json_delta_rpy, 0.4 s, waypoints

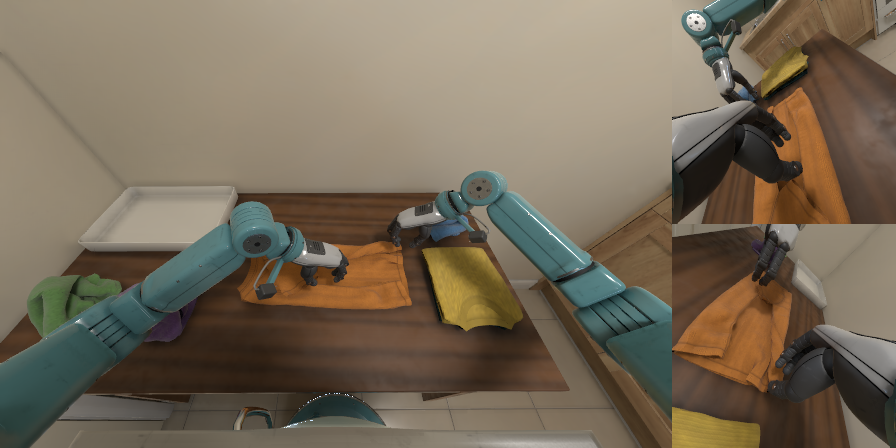R 502 -183 877, 0 0 -100, 26 97 0, 21, tips 15 29 124, 21 65 125, 4 65 125. L 393 25 886, 0 0 -100, -29 96 0, 36, tips 15 -21 124, 21 -73 125, 4 -73 125. Base. Head 0 49. Camera 149 0 1352, 66 0 -75, 0 -100 0

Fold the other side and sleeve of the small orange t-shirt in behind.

{"right": {"position": {"x": -0.2, "y": -0.2, "z": -0.1}, "thumb": {"thumb_x": -0.3, "thumb_y": -0.5, "thumb_z": -0.2}, "index": {"index_x": 0.2, "index_y": 0.8, "index_z": 0.1}, "middle": {"middle_x": 0.0, "middle_y": 0.1, "middle_z": -0.1}}, "left": {"position": {"x": -0.6, "y": -16.9, "z": -14.1}, "rotation": {"roll": 0.0, "pitch": -0.2, "yaw": 17.8}, "thumb": {"thumb_x": 0.2, "thumb_y": 0.7, "thumb_z": 0.0}, "index": {"index_x": 0.0, "index_y": -0.1, "index_z": 0.0}, "middle": {"middle_x": 0.0, "middle_y": -0.5, "middle_z": 0.0}}, "base": {"forward": -0.1, "left": 0.0, "turn_left": 0.0}, "head": {"pan": 0.1, "tilt": 0.0}}
